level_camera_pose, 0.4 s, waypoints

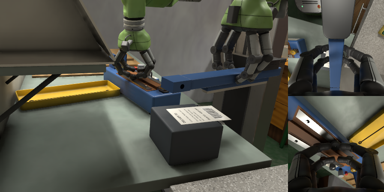R -18 217 764, 4 98 17, -97 0 24, 18, tips 19 -18 130, 18 16 130, -18 10 128, -18 -10 127. L 202 132 518, 0 100 0, 52 0 -86, 29, tips 18 22 146, 18 -23 146, -18 -23 146, -18 22 146. Base. Camera 292, 2 35 94, 100 -5 0
R495554441504598517403500524018t500500500i500500500m500500500r500500500 L551533379500600500552500414029t500500500i500500500m500500500r500500500 B500500500

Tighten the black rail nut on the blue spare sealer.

R498554439516598507460500592002t500505499i500493498m500498500r500502501 L551533380500600500552500414014t501467483i499546472m499546473r499454471
